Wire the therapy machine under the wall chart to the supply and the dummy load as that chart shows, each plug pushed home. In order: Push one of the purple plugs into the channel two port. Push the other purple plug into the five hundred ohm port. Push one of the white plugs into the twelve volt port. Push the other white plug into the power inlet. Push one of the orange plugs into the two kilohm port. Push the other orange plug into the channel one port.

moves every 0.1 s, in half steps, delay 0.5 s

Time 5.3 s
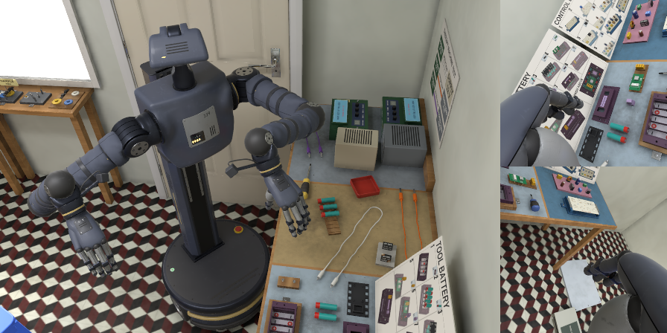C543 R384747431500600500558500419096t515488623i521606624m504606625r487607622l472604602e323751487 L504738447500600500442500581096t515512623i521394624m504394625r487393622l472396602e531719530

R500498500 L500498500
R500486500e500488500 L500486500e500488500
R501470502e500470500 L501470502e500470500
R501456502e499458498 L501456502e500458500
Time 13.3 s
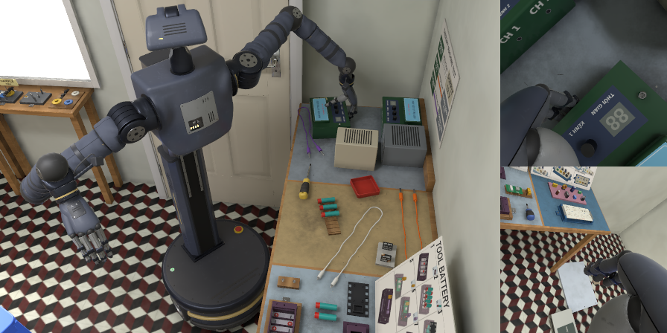C543 R384732431499600500558500419096t515488623i521606624m504606625r487607622l472604602e323736487 L575810656446583511418445516096t515512623i521393624m503395626r488398623l472395602e524702665

L512436497i500501500m500492499r500499500
L506422498i500491498m500491499
L502426499i500488497m500493499
L502440499i500488497
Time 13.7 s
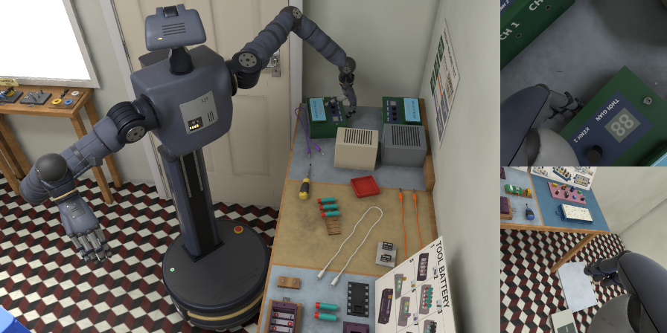C543 R384732431500600500558500419096t515488623i521606624m504606625r487607622l472604602e323737487 L576809656444582511419443515094t515512623i521402626m504404627r488395622l472395602e525702665

L502466499
hold
hold
hold
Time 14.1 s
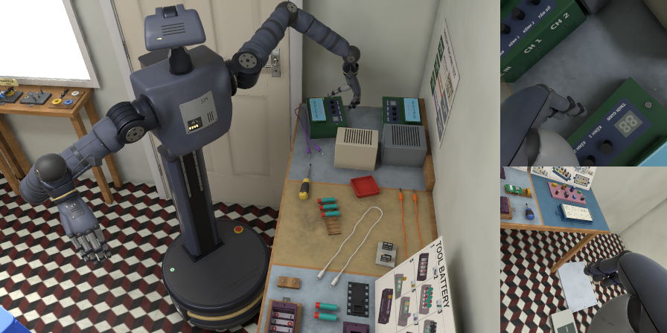C543 R383732431500600500558500419096t515488623i521606624m504606625r487607622l472604602e323737487 L578794656444582511419443515096t515512623i521403627m504396626r487393621l472395602e521698666

hold
hold
R500500500 Lm500506500r500502500
Li498498499m500530495r500520501l501508504
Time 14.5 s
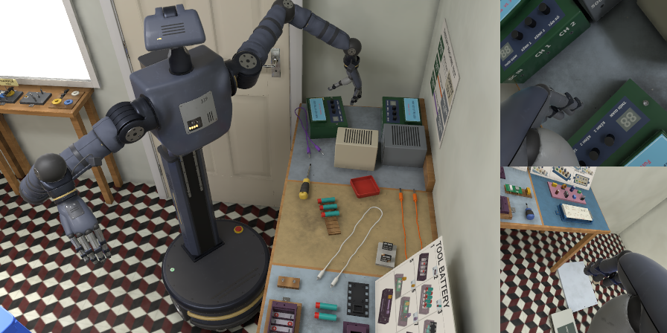C543 R383732431500600500558500419096t515488623i521606624m504606625r487607622l472604602e323737487 L579788655444582511419443515096t515512623i521396625m504394626r487393622l472395602e519694667

Li496498499m501553475r501551487l503537506
Li495498499m501550459r502561457l507561486
Li498498499m500527459r502540448l506551460
Li498499499m501509475r502512463l504524457
Lm501502493r501500485l500503476
Lm501500496r500499496l500500492
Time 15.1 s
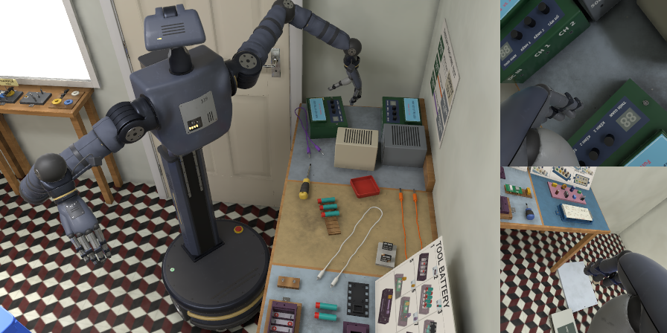C543 R383732431500600500558500419096t515488623i521606624m504606625r487607622l472604602e323737487 L579788655444582511419443515096t515512623i520396625m504406625r488400622l472398603e519695667

Lr500500498
L502498499m500500498l501500498
L504496495500502500500l501500498
L508492487
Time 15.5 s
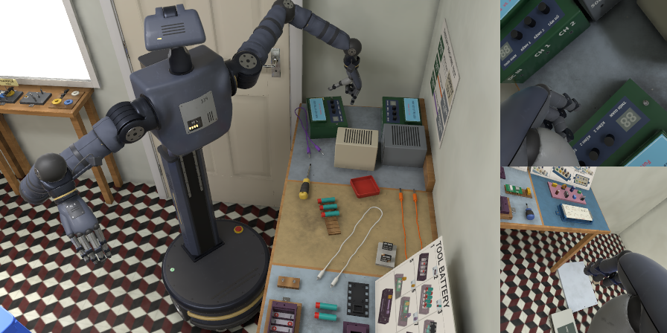C543 R383732431500600500558500419096t515488623i521606624m504606625r487607622l472604602e323737487 L579788655444582511419443515071t515512623i516396624m506456578r490460571l479462571e519695667

L512490482503504501500l500500498
L517486475503506501500
L520484468502508499500
L522482461502510499500
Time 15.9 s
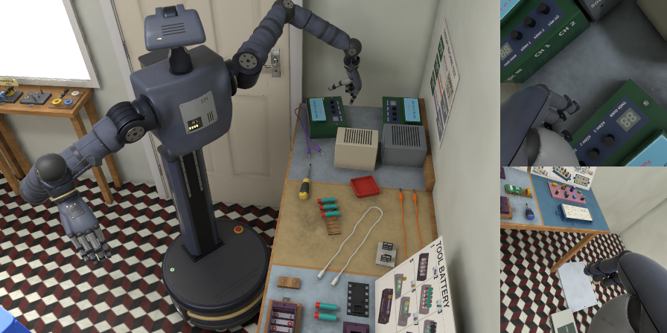C543 R384732431500600500558500419096t515488623i521606624m504606625r487607622l472604602e323737487 L579788655444582511419443515070t515512623i515399625m506456574r490460566l479462563e519695667

L525480455503512501500e528496481
L525478447501512502500e531492477
L527478439501512502500e531496477
L525476433501514502500e532502476
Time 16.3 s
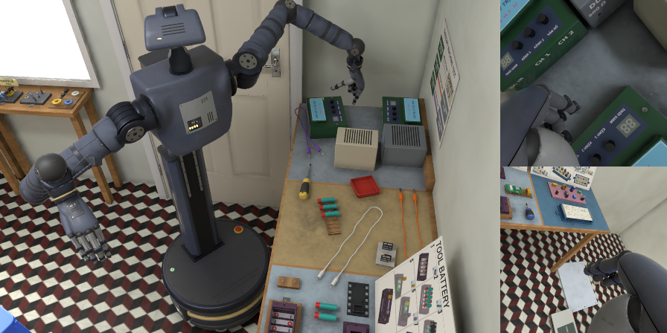C543 R383732431500600500558500419096t515488623i521606624m504606625r487607622l472604602e323737487 L581786652444582514420442517070t515512623i515399625m506456575r490460566l479462560e521694665

L522478428501514502500e534506475
L519480423501514502500e535506472
L515480418501516502500e536510471
L513482415499516503500e535510470
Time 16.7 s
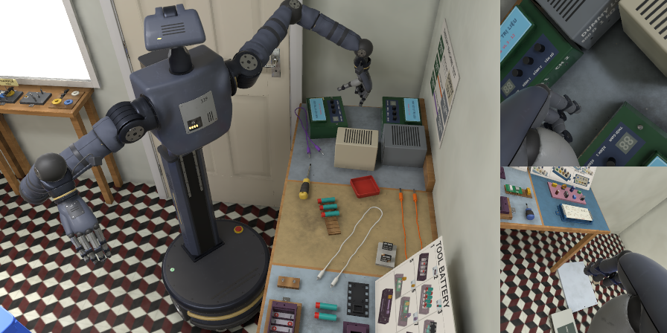C543 R383732431500600500558500419096t515488623i521606624m504606625r487607622l472604602e323737487 L587781642446582520422442523070t515512623i515399625m506456575r490460566l479462560e526694662

L509484412498514504500e536512467
L501486411498514504500e533524471
L497486411498514504500e532530472
L493486413496514505500e531530470
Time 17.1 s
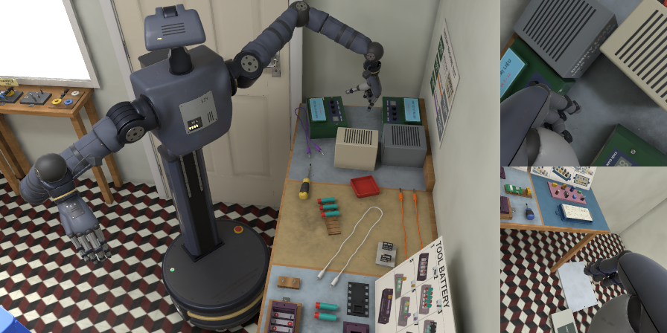C543 R383732431500600500558500419096t515488623i521606624m504606625r487607622l472604602e323737487 L592776627447581526425441531070t515512623i515399625m506456575r490460566l479462560e534694656

L487490418496512508500e530532469
L483492423494510506500e526536471
L481492431493508507500e521542474
L479490439493506507500e519546478
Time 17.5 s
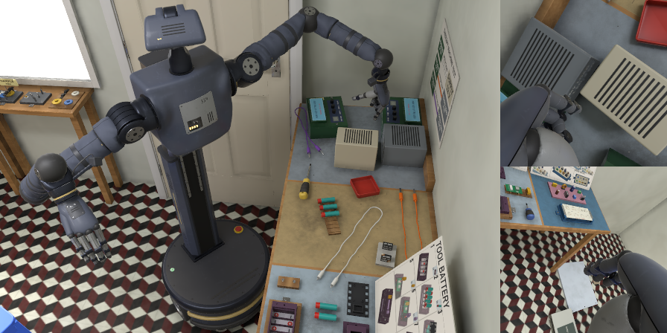C543 R384732431500600500558500419096t515488623i521606624m504606625r487607622l472604602e323737487 L594773607448580532431439540070t515512623i515399625m506456575r490460566l479462560e542698649

L477492448492502510500e516548480
Re500500500 L477492455492500510500e511552483
L480492466491498508500e504556488
L478496478492496510500e497560495
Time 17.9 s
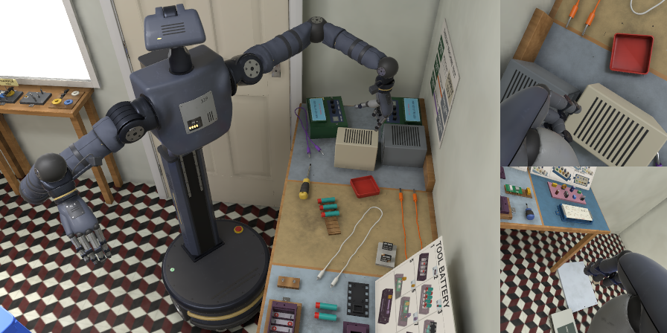C543 R384732431500600500558500419096t515488623i521606624m504606625r487607622l472604602e323737487 L591770589448578534438438548070t515512623i515399625m506456575r490460566l479462560e548705643

L482494488492492510500e493556497
L484498494491490508500e488558501
L483506499488486508500e483562504
L483514504488482508500e475566509
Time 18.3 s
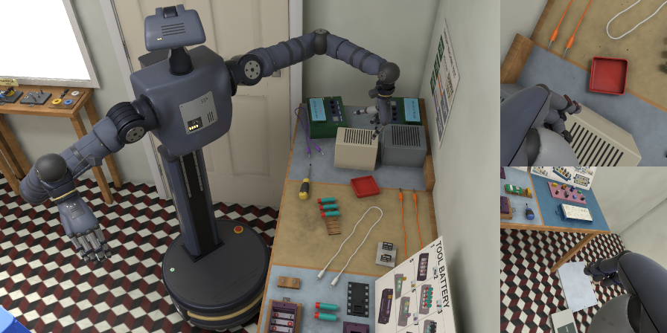C543 R383732431500600500558500419096t515488623i521606624m504606625r487607622l472604602e323737487 L586768577444577531443437553070t515512623i515399625m506456575r490460566l479462560e551716638

L486520507488480503500e469568511
L488526510487474502500e459570515
L489530517486470500500
L489532524486466497500
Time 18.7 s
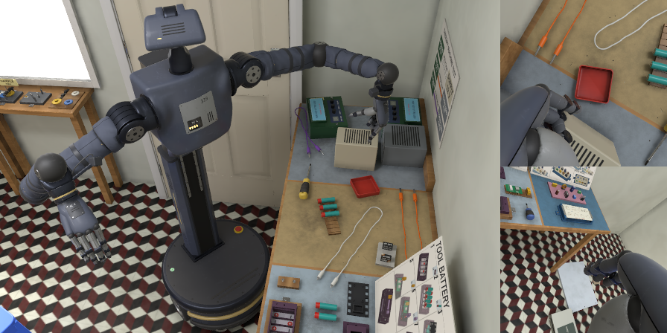C543 R383732431500600500558500419096t515488623i521606624m504606625r487607622l472604602e323736487 L582767573438575523444437554070t515512623i515399625m506456575r490460566l479462560e550728638

L492530534488460493500
L495528544490458492500e429554530
L496524553492458491500e427542531
L497520562494456492500e424536531
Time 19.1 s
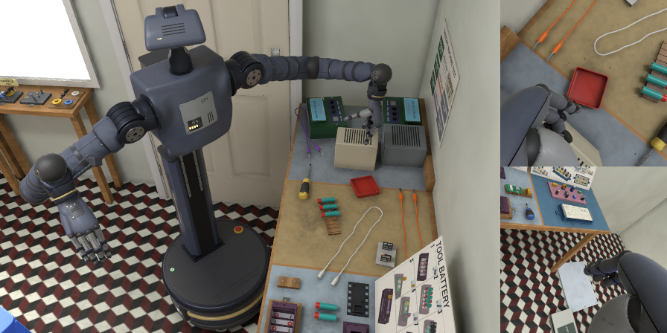C543 R384732431500600500558500419096t515488623i521606624m504606625r487607622l472604602e323736487 L579772574433574504437440550070t515512623i515399625m506456575r490460566l479462560e543744640

L497514569497456492500e425528528
L496510574499458491500e427522527
L493506577501462490500e430514525
L492502575503464491500e435508521
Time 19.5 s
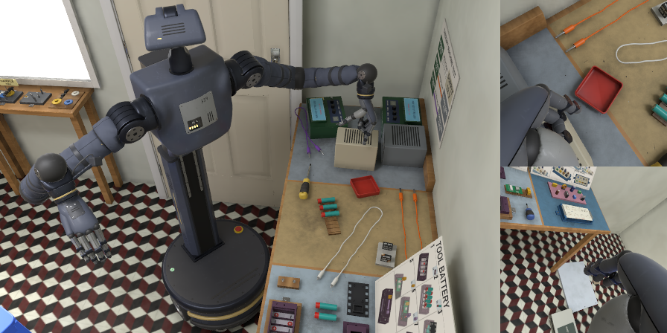C543 R384732431500600500558500419096t515488623i521606624m504606625r487607622l472604602e323737487 L577779581439576478422448535070t515512623i515399625m506457575r490460566l479462560e528758646

L492498572504468492500e441504520
L492498568504472492500e448500515
L491496559504474492500e454500514
L491494552506478494500e460498512
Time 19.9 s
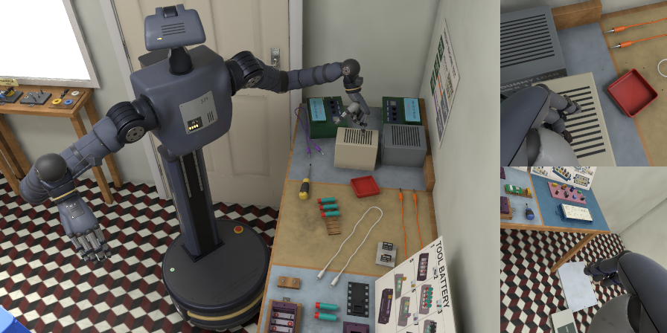C543 R384732431500600500558500419096t515488623i521606624m504606625r487607622l472604602e323736487 L577782595455579457412454508070t515512623i515399625m506457575r490460566l479462560e512764652

L491494542504484495500e469496508
L494496530502488496500e477496505
L496498519503492498500
L499498510502496499500
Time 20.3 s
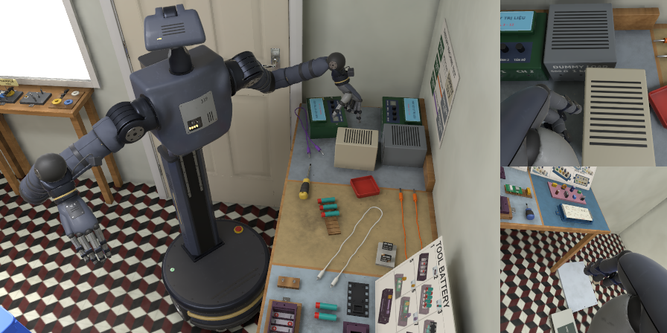C543 R383732431500600500558500419096t515488623i521606624m504606625r487607622l472604602e323736487 L576782611473582450410460484070t515512623i515399625m506457575r490460566l479462560e498766657

L499500503
hold
hold
L487508494497496499500t500493501i500507500
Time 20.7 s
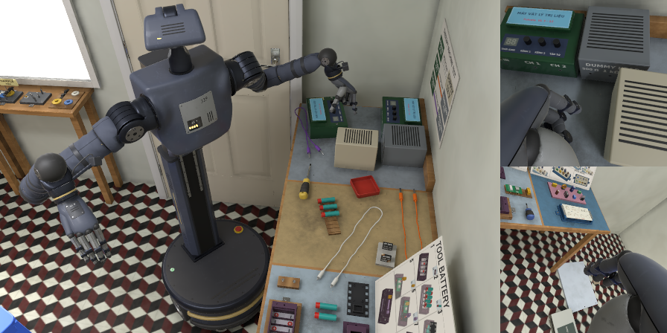C543 R383732431500600500558500419096t515488623i521606624m504606625r487607622l472604602e323736487 L575781620483585449411465471070t515512623i515399625m506456575r490460566l479462560e490765658

L475516488495490496500t500488501i500511500
L468518485494488494500t500486501i500511499
L467518483494488494500t500489497i500511489
L468520485492486496500t500489490i500512482
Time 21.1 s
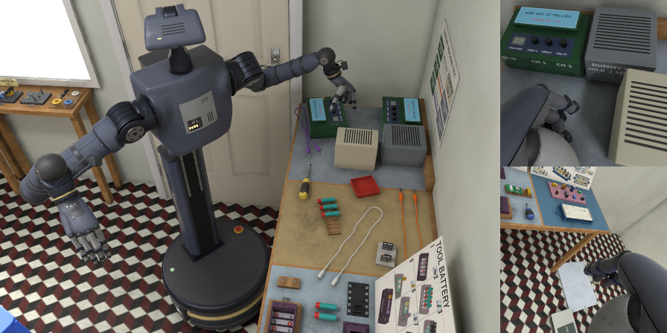C543 R383732431500600500558500419096t515488623i521606624m504606625r487607622l472604602e323736487 L574781621484585450411465469070t515512623i515399625m506457575r490460566l479462560e490765659

L468520485492486496500t501488483i501510485
L468520485492488496500t500491486i501509493
L468520485494488494500t500489492i501510499
L468520485494488494500t501489497
